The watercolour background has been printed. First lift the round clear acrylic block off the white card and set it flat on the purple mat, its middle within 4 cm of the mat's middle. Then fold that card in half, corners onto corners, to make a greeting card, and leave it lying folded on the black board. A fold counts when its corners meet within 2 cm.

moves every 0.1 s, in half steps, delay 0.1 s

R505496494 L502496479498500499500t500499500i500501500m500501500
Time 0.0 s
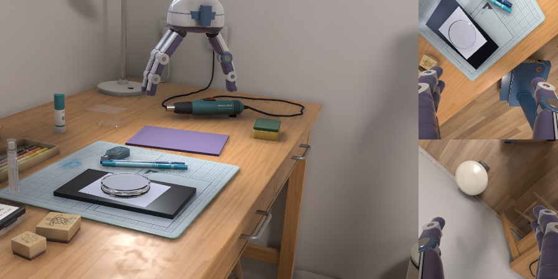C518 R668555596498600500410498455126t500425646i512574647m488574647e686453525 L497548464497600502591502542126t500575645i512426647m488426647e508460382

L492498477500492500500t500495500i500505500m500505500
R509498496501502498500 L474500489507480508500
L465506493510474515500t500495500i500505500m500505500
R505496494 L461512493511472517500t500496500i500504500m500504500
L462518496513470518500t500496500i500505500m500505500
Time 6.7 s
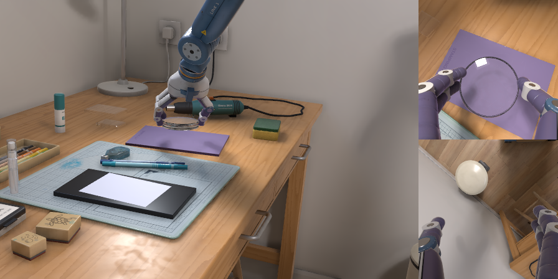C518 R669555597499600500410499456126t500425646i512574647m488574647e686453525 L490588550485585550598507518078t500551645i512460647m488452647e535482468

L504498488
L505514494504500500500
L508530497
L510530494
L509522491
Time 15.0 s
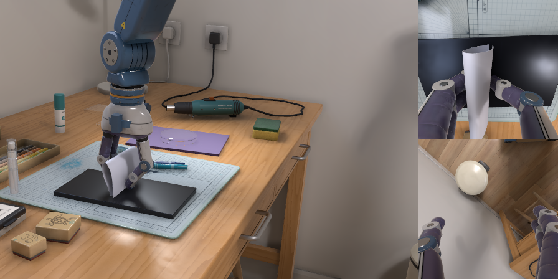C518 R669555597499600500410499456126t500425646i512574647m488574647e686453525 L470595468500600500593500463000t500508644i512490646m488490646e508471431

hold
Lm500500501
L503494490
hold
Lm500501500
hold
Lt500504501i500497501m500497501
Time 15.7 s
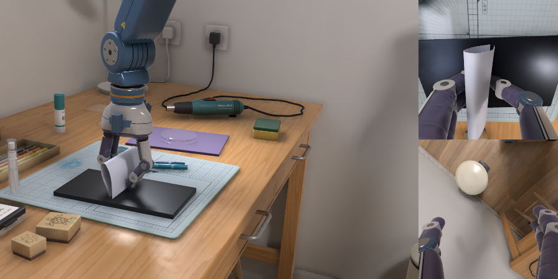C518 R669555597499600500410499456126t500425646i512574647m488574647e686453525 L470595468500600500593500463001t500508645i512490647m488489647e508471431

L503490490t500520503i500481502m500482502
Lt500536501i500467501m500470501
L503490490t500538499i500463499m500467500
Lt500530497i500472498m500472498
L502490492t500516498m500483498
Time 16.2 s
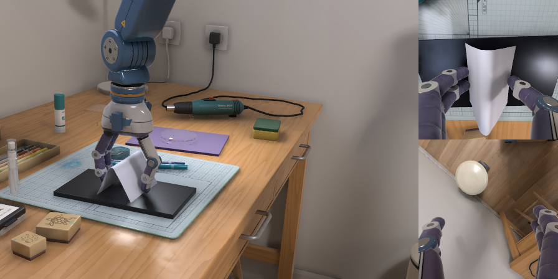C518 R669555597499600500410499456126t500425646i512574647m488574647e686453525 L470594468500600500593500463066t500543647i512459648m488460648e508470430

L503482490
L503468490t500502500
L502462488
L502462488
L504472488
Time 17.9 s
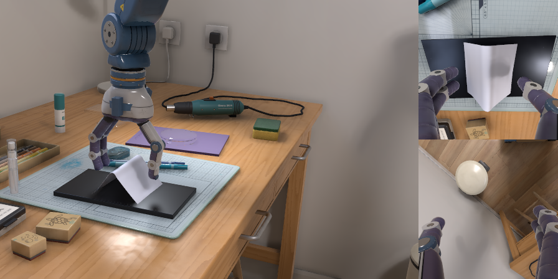C518 R669555597499600500410499456126t500425646i512574647m488574647e686453525 L470588468500600500593500463088t500553646i512448647m488448647e508466426

Lt500477501i500516501m500516501
Lt500481500i500514501m500514501
Lt500481499i500514501m500514501
Lt500484499i500514500m500514500
Lt500490499i500515499m500515499
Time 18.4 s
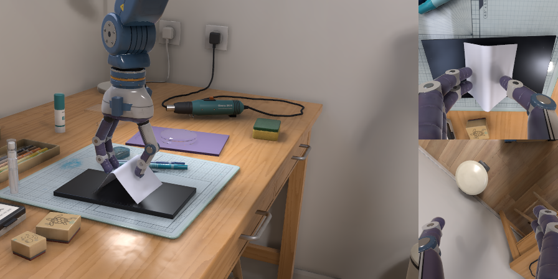C518 R669555597499600500410499456126t500425646i512574647m488574647e686453525 L470588468500600500593500463029t500519646i512473648m488473648e508466426

Li500514498m500513498
hold
Lm500507499
hold
hold
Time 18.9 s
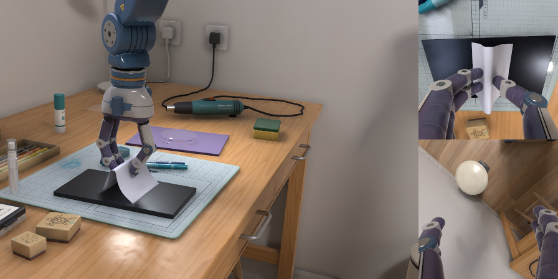C518 R669555597499600500410499456126t500425646i512574647m488574647e686453525 L470588468500600500593500463013t500515646i512485648m488485647e508466426

hold
L503492490t500497499
L503488490t500492497i500506498m500506498
L504486488t500487495i500510496m500510496
L502488488t500485493i500512495m500512495
L502488488t500489495
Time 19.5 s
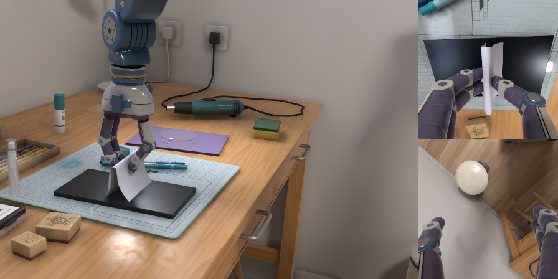C518 R669555597499600500410499456126t500425646i512574647m488574647e686453525 L470586468500600500593500463000t500508644i512491646m488491646e508465425

L503488490t500493497i500507498m500506498
L503490490t500495498i500506498
Li500505498m500505498
L504492488t500496498
Lt500496499i500504499m500504499
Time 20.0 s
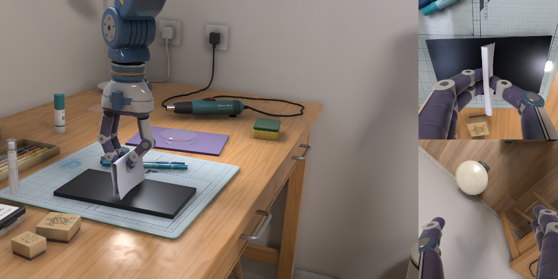C518 R669555597499600500410499456126t500425646i512574647m488574647e686453525 L470585468500600500593500463000t500508644i512491646m488492646e508464425

Lt500497499i500503499m500503499
hold
L501494489t500498499i500503499m500503499
L495492493t500504501i500497500m500496500
L488490496t500517502i500485501m500485501
L477490501t500524501i500478500m500477500
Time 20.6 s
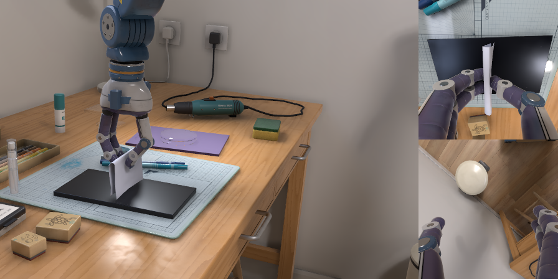C518 R669555597499600500410499456126t500425646i512574647m488574647e686453525 L469585469500600500593500463009t500513645i512487647m488487646e508464426

L467488503t500523500i500479500m500479500
L463486505t500513500i500487500
L465486506m500494500
L469488507
L473492504
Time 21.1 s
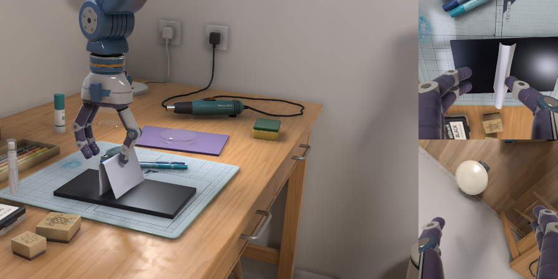C518 R669555597499600500410499456126t500425646i512574647m488574647e686453525 L460583472500600500593500463050t500534646i512468647m488467646e508468430

L478498500
L481502497
L491500495
hold
hold
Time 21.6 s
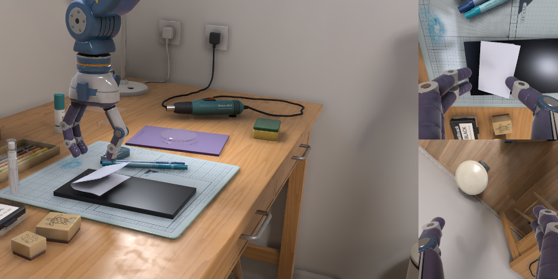C518 R669555597499600500410499456126t500425646i512574647m488574647e686453525 L454584475500600500593500463050t500534646i512467647m488467646e509474435

hold
L501506476t500494500i500506500m500506500
L499516463t500488500i500512500m500512500
L497522458t500488500i500512500m500512500
L498522461t500496499i500503499m500502500
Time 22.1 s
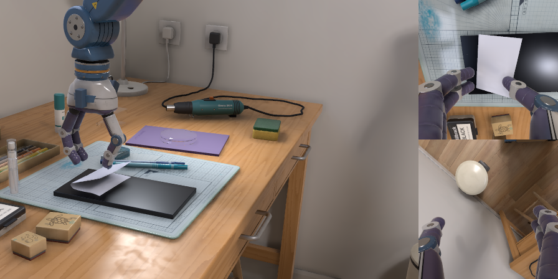C518 R669555597499600500410499456126t500425646i512574647m488574647e686453525 L454588470500600500593500463032t500525646i512476647m488476647e508476433

L501530473t500487496i500510497m500510498
L504538484t500495499i500504499m500503499
L505530491t500486496i500511497m500511497
L504512493t500503502i500499501m500500501
Lt500498500i500500501m500502501
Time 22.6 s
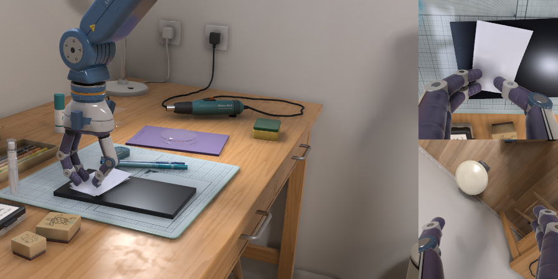C518 R670555597499600500410499456126t500425646i512574647m488574647e686453525 L453595468500600500593500463011t500513643i512486644m488485644e508482434

L506498489t500507503i500494504m500495503
L506476492
L509454500i500494503m500495502
L523460534i500496502
L537482563i500499500m500499500
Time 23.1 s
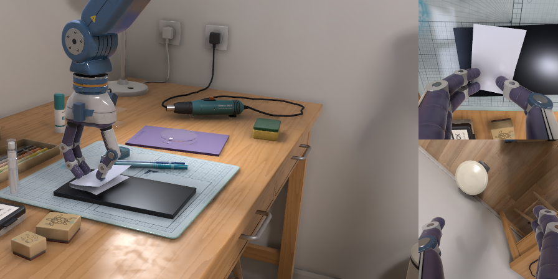C518 R669555597499600500410499456126t500425646i512574647m488574647e686453525 L454590470500600500593500463023t500520646i512480647m488480647e508478433

L529514547i500501499m500501499
L514534516i500502499
L505530496
L504514488
hold
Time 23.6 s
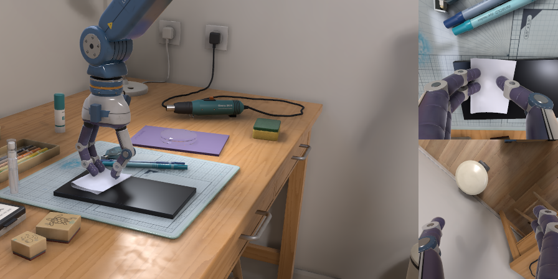C518 R669555597499600500410499456126t500425646i512574647m488574647e686453525 L458595480499600500593501463022t500520646i512481646m488481646e512483442

hold
Lm500500501
hold
L503504486
Lm500500502
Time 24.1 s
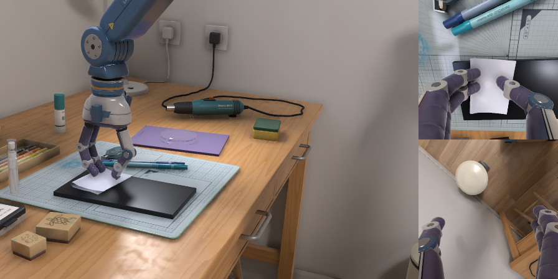C518 R670555597499600500410499456126t500425646i512574647m488574647e686453525 L459595480499600500593501463022t500520646i512481646m488481646e512483442

L503498486t500506500i500493501m500493502
L503470481t500521499i500479500m500478501
L501438476t500531499i500462499m500462499
L499414468t500536499i500459498m500454496
L501406460t500537500i500461499m500461498
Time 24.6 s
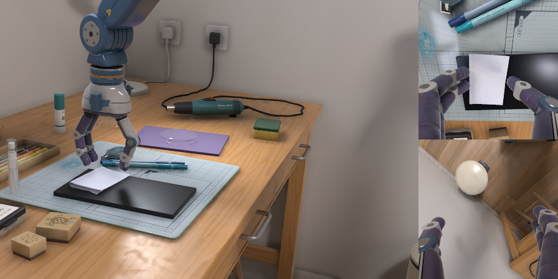C518 R669555597499600500410499456126t500425646i512574647m488574647e686453525 L459587479500600500593500463068t500543646i512457647m488457648e511476439

L502410458497498501500t500527500i500479500m500479500
L500428462t500516499i500489500m500491501
L499456472i500497500m500498501
hold
hold
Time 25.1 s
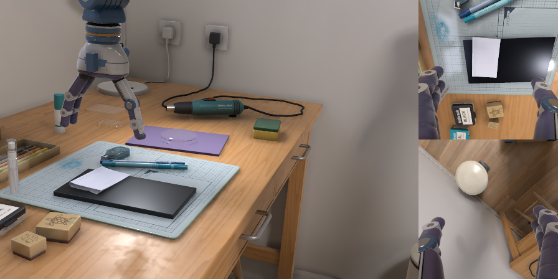C518 R669555597499600500410499456126t500425646i512574647m488574647e686453525 L458570473499600500593501463126t500575645i512427646m488426647e509461426

hold
hold
hold
hold
hold
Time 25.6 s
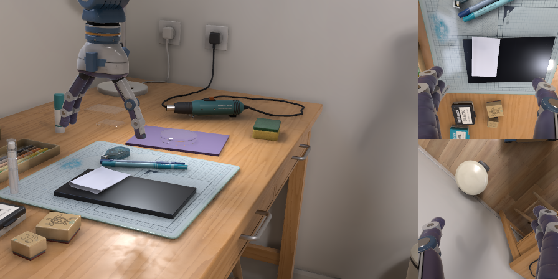C518 R669555597499600500410499456126t500425646i512574647m488574647e686453525 L458571473500600500593500463126t500575645i512426646m488426647e509461426

hold
hold
hold
hold
hold
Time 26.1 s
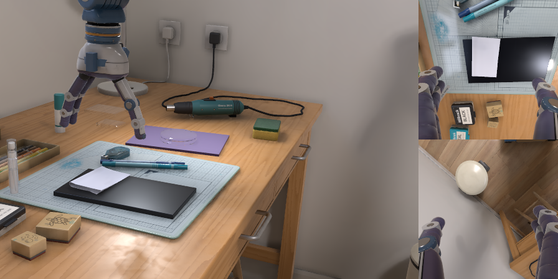C518 R669555597499600500410499456126t500425646i512574647m488574647e686453525 L458571473500600500593500463126t500575645i512426646m488426647e509461426

done
